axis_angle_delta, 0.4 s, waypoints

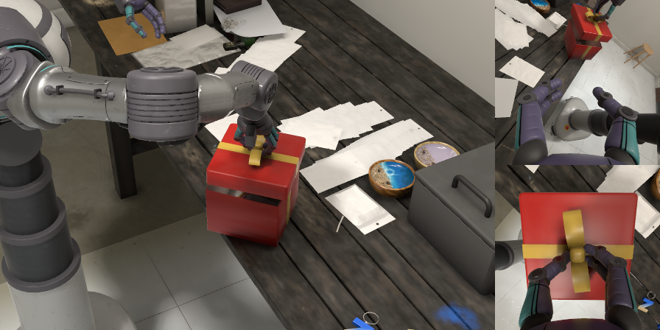R 362 -231 167, 21 27 -94, 78 -63 0, 11, tips 0 -11 96, 8 12 97, -8 11 97. L 308 96 235, 14 -80 -59, -85 -40 34, 34, tips 0 23 96, 8 -22 97, -8 -22 97. Camera -93 -1057 915, 36 68 -64, 89 -47 0

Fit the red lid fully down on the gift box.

right position: -0.2 1.1 -0.3; gripper: 0.0; thumb: 0.0 1.2 -0.6; index: 0.0 -1.0 -0.4; middle: 0.0 -1.0 -0.4
left position: 0.0 0.0 0.0; gripper: 3.4; thumb: 0.0 0.0 0.0; index: 0.0 0.0 0.0; middle: 0.0 0.0 0.0
